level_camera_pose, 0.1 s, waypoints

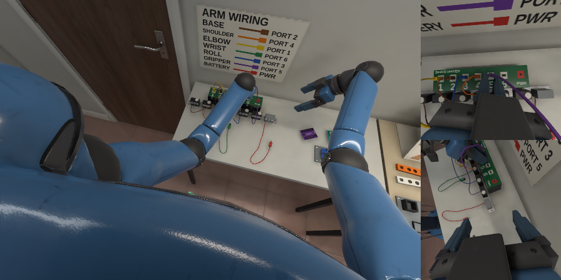R 372 619 493, -49 84 24, 44 0 90, 94. L 154 706 597, 14 85 52, 88 13 -45, 12. Camera 817, 0 90 44, 100 0 0
R593655373451584524544500590094 L538677399514585552588513455012

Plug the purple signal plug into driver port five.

L538680399512587548597500475000
